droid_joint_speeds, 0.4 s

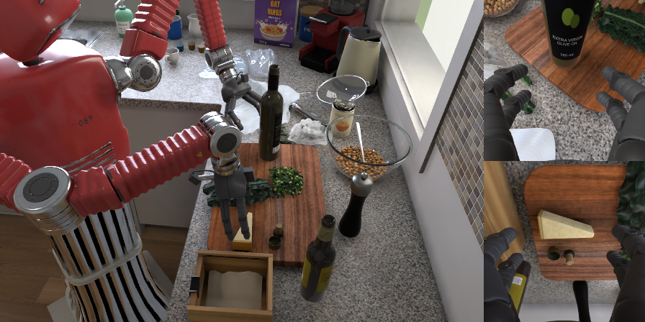R joints 90 -19 -78 63 77 -91 -58, 465 248 114, 11 14 -98, -76 65 1, 114, tips 18 -65 146, 18 65 147, -18 65 147, -18 -65 146. L joints 21 146 -100 139 -110 -39 -80, 181 523 96, 76 -4 -65, -5 -100 0, 88, tips 18 52 147, 18 -52 146, -18 -52 146, -18 52 147. Torso joints 440. Camera 955 -147 820, -59 48 -65, 63 78 1

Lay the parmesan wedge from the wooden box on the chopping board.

[0.12, 0.12, 0.15, 0.20, 0.09, -0.18, 0.08, 0.10, 0.000, 0.000, 0.000, 0.000, 0.000, 0.000, 0.000, 0.000, 0.000, 0.000, 0.000, 0.000, 0.00, 0.00, 0.00, 0.00, 0.00, 0.00, 0.00, 0.30, 0.000, 0.000, 0.000, 0.000, 0.000, 0.000, 0.000, 0.000, 0.000, 0.000, 0.000, 0.000, 0.000]
